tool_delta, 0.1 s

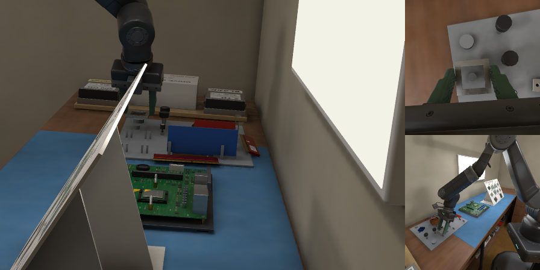R -122 355 1531, 3 88 47, 100 0 -7, 52. Base. Camera 1171, 2 26 97, 100 -7 0

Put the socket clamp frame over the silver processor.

R476508459495495513485 B500500500
